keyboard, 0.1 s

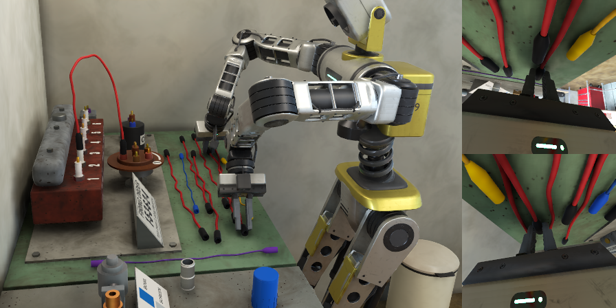R -46 590 1606, -15 84 53, -96 0 -27, 15. L 55 589 1094, 8 78 -62, 99 0 13, 15. Base. Camera 608, 2 35 94, 100 -4 0

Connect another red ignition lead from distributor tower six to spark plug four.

R> a1 r10 s1 k1 e1 x15 L> a1 r10 w1 i1 x15
